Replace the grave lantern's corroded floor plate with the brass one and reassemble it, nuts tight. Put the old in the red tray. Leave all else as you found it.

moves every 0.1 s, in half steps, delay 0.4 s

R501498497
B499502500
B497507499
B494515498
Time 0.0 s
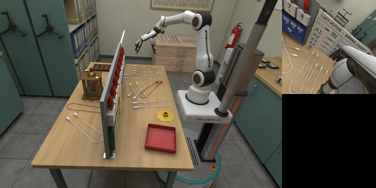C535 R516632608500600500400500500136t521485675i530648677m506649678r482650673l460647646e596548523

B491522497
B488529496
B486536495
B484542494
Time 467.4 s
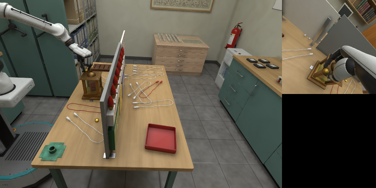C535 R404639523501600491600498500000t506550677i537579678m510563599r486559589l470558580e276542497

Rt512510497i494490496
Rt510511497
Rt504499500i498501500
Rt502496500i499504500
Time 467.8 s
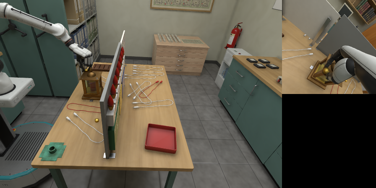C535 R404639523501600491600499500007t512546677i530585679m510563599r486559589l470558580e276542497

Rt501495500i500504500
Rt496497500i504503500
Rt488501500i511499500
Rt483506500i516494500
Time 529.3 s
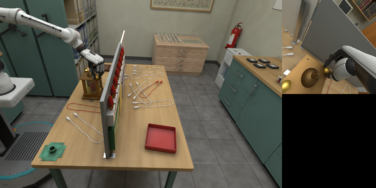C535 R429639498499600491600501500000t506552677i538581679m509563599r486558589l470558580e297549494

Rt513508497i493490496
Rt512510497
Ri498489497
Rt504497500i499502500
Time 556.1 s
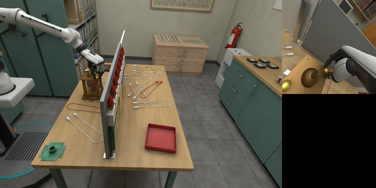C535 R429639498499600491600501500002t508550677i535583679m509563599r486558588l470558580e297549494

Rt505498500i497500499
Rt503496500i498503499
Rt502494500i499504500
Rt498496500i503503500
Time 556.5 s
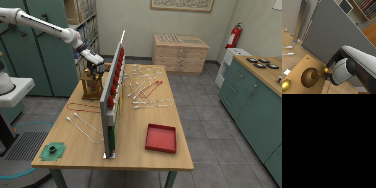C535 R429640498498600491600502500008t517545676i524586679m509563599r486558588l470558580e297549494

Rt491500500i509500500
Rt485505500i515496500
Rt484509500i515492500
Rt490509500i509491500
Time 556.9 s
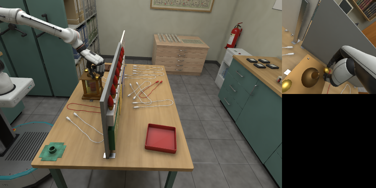C535 R429639498498600491600502500015t521540676i522590678m509563599r486558588l470558580e297549494

Rt499510500i501490499
Rt507511499i495489497
Rt509511499i493488497
Rt509506500i494490497
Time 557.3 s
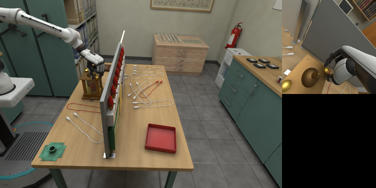C535 R429639498498600491600502500007t504545676i539585679m509563599r486558588l470558580e297549494

Rt509505500i495491497
Rt510504499i494492496
Rt511504498i493493496
Rt513505498i493492496
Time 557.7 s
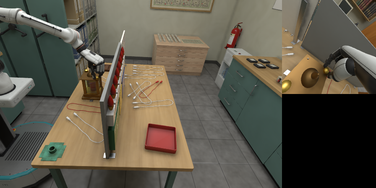C535 R429639498499600491600501500000t505553676i538581679m509563599r486558588l470558580e297549494

Rt513506498i493491497
Rt513507498i494491497
Rt512509497i495490496
Rt510510497i497489496
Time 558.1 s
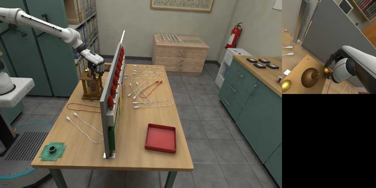C535 R429639498498600491600502500003t509549676i532584679m509563599r486558588l470558580e297549494

Rt504497500i497501499
Rt502494500i499504500
Rt501494500i501504500
Rt494497500i506502500
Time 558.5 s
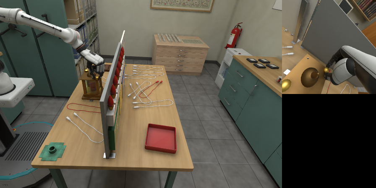C535 R429639498498600491600502500008t518545676i524587679m509563599r486558588l470558580e297549494

Rt487503500i513498500
Rt483508500i516493500
Rt487510500i512491500
Rt496509500i504491499
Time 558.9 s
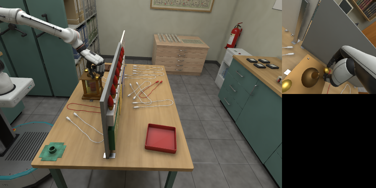C535 R429639498498600491600502500016t520540676i523590678m509563599r486558588l470558580e297549494

Rt505510499i497490498
Rt509511499i494488497
Rt509506499i494490497
Rt509505500
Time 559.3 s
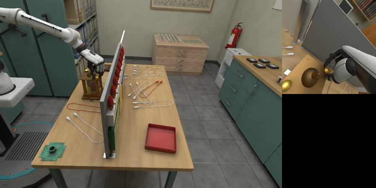C535 R429639498498600491600502500004t502547677i540583679m509563599r486558588l470558580e297549494

Rt509504499i494492496
Rt510504499i493492497
Rt512505498i493493496
Rt513506498i493492496
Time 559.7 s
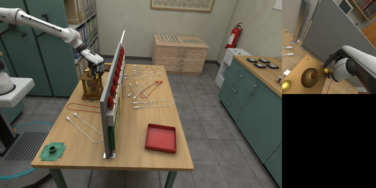C535 R429639498499600491600501500000t506552676i538581679m509563599r486558588l470558580e297549494

Rt513507497i493491496
Rt512508498i494490497
Rt511509498i496489497
Rt505498500i497500499
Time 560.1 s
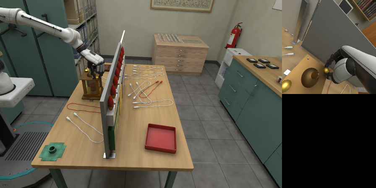C535 R429639498498600491600502500004t510548676i531584679m509563599r486558588l470558580e297549494

Rt503495500i499503500
Rt501494500i500504500
Rt497496500i504503500
Rt489501500i510499500
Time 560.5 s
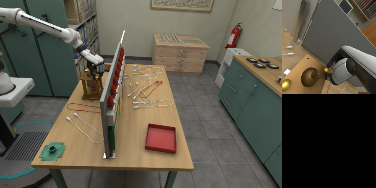C535 R429639498498600491600502500009t519545677i522587679m509563598r486558588l470558580e297549494

Rt484506500i515495500
Rt484509500i514491500
Rt492509500i508491499
Rt502510499i500490498
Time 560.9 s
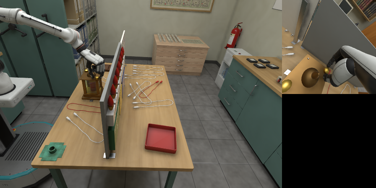C535 R429639498498600491600502500016t519539677i525591679m509563599r486558588l470558580e297549494

Rt508511499i494489497
Rt509510499i493487497
Rt509505500i494490497
Ri495492497
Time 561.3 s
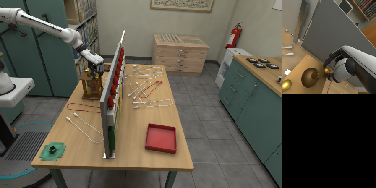C535 R429639498498600491600502500003t502549677i541582679m509563599r486558588l470558580e297549494

Rt510504499i494492496
Rt511504498i493493496
Rt513505498i493492496
Rt513506497i493492496
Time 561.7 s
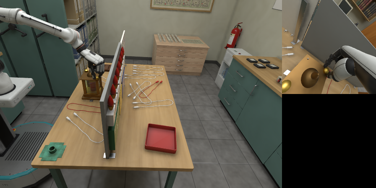C535 R429639498499600491600501500000t506552677i537581679m509563599r486558588l470558580e297549494

Rt513507498i494490497
Rt512509497i495489496
Ri497489497
Rt504506498i499492497
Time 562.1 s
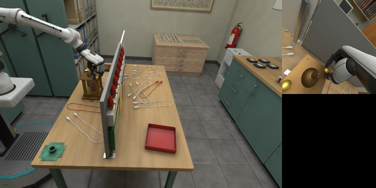C535 R429639498498600491600502500005t511548676i530585679m509563599r486558588l470558580e297549494

Rt502498500i500500499
Rt502494500i500504499
Ri500504500
hold
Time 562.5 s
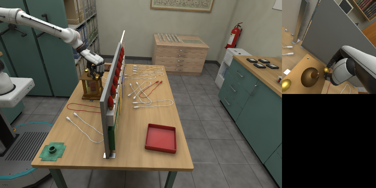C535 R429640498498600491600502500009t519545676i522587679m509563598r486558588l470558580e297549494

hold
hold
hold
Rt500501501i499501500m500500503r500499502l500499501
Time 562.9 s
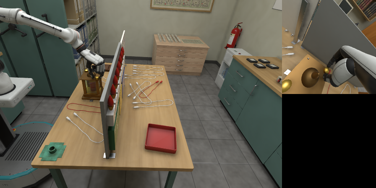C535 R429639498498600491600502500016t521540676i522590678m509563599r486558588l470558580e297549494

Ri499502500r500498504l500499502
Rm499500503l500499502
Rt500505500i500494500m499499505r499500504l500498504
Rt500506500
Rt500506500i501493500
Rt500502499i500497499
Rt500506498i501493498m500500499r500500498l501500499
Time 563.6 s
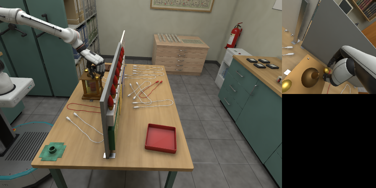C535 R429639498498600491600502500016t521540677i521593678m509563602r486556592l470557582e297549494

Rt501511497i502489497m500499495r500500496l501501496
Rt501514496i502486496r500500496
Rm500500495r500500496l501501496
Rt501514496m500500495r500500496l501501496
Rr500501496
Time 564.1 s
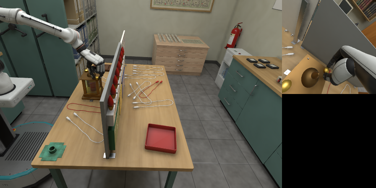C535 R429639498498600491600502500010t521543677i522587678m509562605r486557593l470555584e297549494

Rm500500496r500501496l501501497
Rm500500496r500501496l500501497
hold
Rm500500496r500501496l500501497
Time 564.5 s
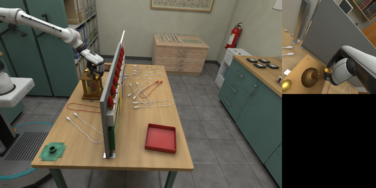C535 R429639498498600491600502500009t521544676i522587678m509562598r486557588l470557579e297549494

Rm500500496l500501497
hold
Rm500501497r499502498
hold
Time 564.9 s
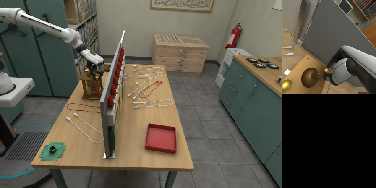C535 R429639498498600491600502500009t521544676i522587678m509562594r486558583l469558575e297549494

hold
Rm500501500r500502499
hold
hold
hold
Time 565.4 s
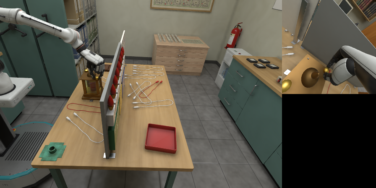C535 R429639498498600491600502500009t521544676i522587678m509563589r486560580l469559573e297549494

Rt501506498i501494498m500500502r500499501l500500501
Rt500496500i500504500m500499503r500499503l500499502
Rt498496500i502505500m500499504r500499504l501499503
Rt492498500i508502500m500500504l501499503
Rt485503500i513497500m500500503r500500503l501500503
Rt483508500i515492500m500500503
Rt489509500i511492500r500499502
Rt499510500i503491499m500500502l500499501
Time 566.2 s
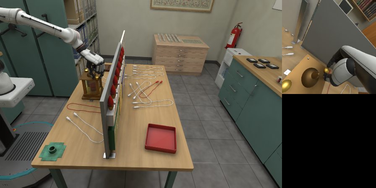C535 R429639498498600491600502500014t520541676i523591678m509563593r486560583l469558575e297549494

Rt507512499i496488497r500499501
Rt510513498i492486496m500500501r500500501l501500501
Rt511507500i493489497m500500501r500500501l501500501
Rt511506499r500500501
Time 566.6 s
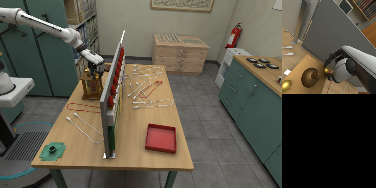C535 R429639498498600491600502500003t503548677i540583678m509563596r486559586l469558577e297549494

Rt512506499i495491497m500500501l500500501
Rt513507498i494491496r500500501
Rt513508497i493491495
Rt514509497i493490495
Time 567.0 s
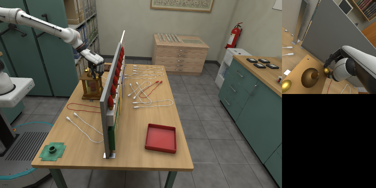C535 R429639498499600491600501500000t506552677i536581679m509563598r486559587l469557579e297549494

Rt514510496i493489495
Rt513511497i494487496m500500501
Rt511512496i497487496
Rt505498500i498501500
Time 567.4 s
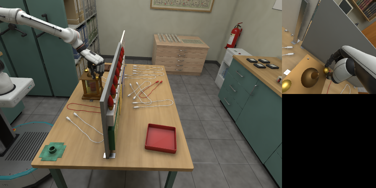C535 R429639498498600491600502500004t511548676i531585679m509563598r486559588l469557579e297549494

Rt503495500i500504500
Rt501495500i500504500
Rt495497500i505502500
Rt487502500i511499500
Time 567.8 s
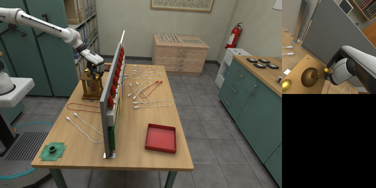C535 R429639498498600491600502500008t519545676i522587679m509563599r486559588l469557579e297549494

Rt483507500i515494500
Rt486509500i514492500
Rt495509500i506491499
Rt504511499i498489497
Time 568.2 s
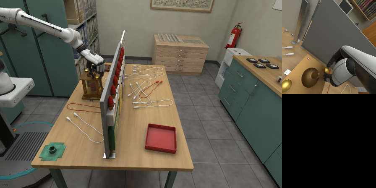C535 R429639498498600491600502500015t518540677i525591679m509563599r486559588l469557579e297549494

Rt510513498i493487496
Rt511508500i493488497
Rt510507500i494489497l501500501
Rt511507499i495490496
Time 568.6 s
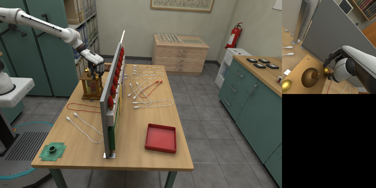C535 R429639498498600491600502500001t503550677i540582679m509563599r486559588l469557579e297549494

Rt512507498i494491496
Rt513507497i493491495
Rt514508497i493490496
Rt514509497i493489496
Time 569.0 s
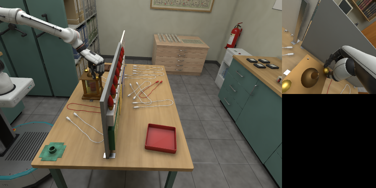C535 R429639498499600491600501500000t507552677i536581679m509563599r486559588l469557580e297549494

Rt513511497i494488496
Rt512512496
Rt506498500i497500500
Rt504496500i499503500
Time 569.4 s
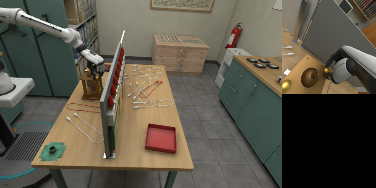C535 R429639498498600491600502500005t512548676i529585679m509563599r486559588l470557580e297549494

Rt502495500i499505499
Rt498496500i502503499
Rt491500500i509500500
Rt485505500i515496500
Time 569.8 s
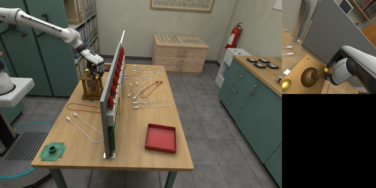C535 R429639498498600491600502500010t519544677i522588679m509563599r486559588l470557580e297549494

Rt484509500i516492500
Rt490509500i509492500
Rt500510500i500490499
Rt508512499i494487497
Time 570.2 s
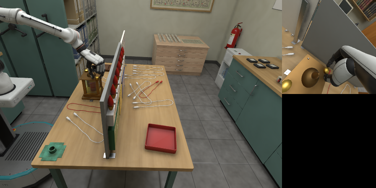C535 R429639498498600491600502500015t515541677i528590679m509563599r486559588l470557580e297549494

Rt511513498i493486496
Rt511507499i494489496
Rt511506499i494490496
Rt512506499i494490496
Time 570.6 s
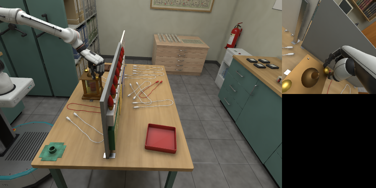C535 R429639498499600491600501500000t504552677i540582679m509563599r486559588l470557580e297549494

Rt512507498i493490496
Rt513508497i493490495
Rt514509496i493489495
Rt514510496i494488495
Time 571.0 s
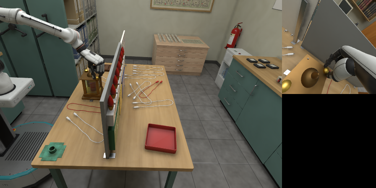C535 R429639498499600491600501500000t507551677i536582679m509563599r486559588l470557580e297549494

Rt513512497i495487496
hold
Rt504497500i498502500
Rt502494500i500504500
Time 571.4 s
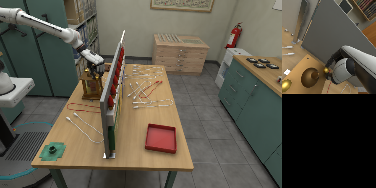C535 R429640498498600491600502500006t514547676i528586679m509563599r486559588l470557580e297549494

Rt500494500i501504500
Rt494498500i506502500
Rt487503500i513498500
Rt484508500i516493500
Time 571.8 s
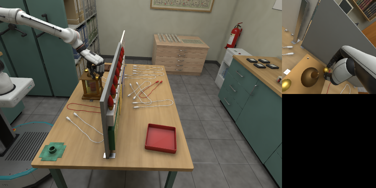C535 R429639498498600491600502500010t520544677i522588679m509563599r486559588l470557580e297549494

Rt487509500i512491499
Rt496510500i504491499
Rt505512499i496489497
Rt511513498i493486496
